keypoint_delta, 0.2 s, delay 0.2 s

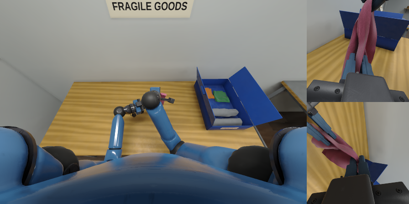R 27 517 384, 17 72 68, 0 -69 73, 8. L -15 628 383, 90 16 40, 39 11 -92, 15. Base. Head 0 58. Camera 830, 0 85 53, 100 0 0

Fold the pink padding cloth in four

R500500500500497503500503497 L494499497 B500500500
